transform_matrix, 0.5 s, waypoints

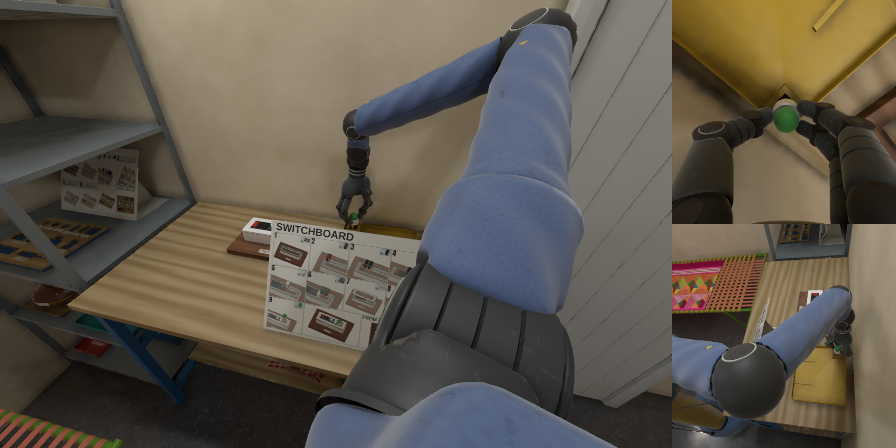R 485 -821 78, 1 0 -100, 51 86 0, 29, tips 0 -25 176, 15 26 178, -15 27 178. Head -58 36. Camera 100 -84 648, 43 -68 -59, -84 -54 0
matrix: -0.860 0.511 0.009 0.485 0.511 0.860 0.000 -0.821 -0.008 0.005 -1.000 0.078; gripper: 0.029; thumb: 0.000 -0.025 0.176; index: 0.015 0.026 0.178; middle: -0.015 0.027 0.178
head: -1.004 0.625

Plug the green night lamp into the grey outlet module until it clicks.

matrix: -0.864 0.504 0.006 0.486 0.504 0.864 0.003 -0.820 -0.004 0.005 -1.000 0.088; gripper: 0.014; thumb: 0.000 -0.009 0.170; index: 0.015 0.014 0.174; middle: -0.015 0.014 0.174
head: -1.002 0.625
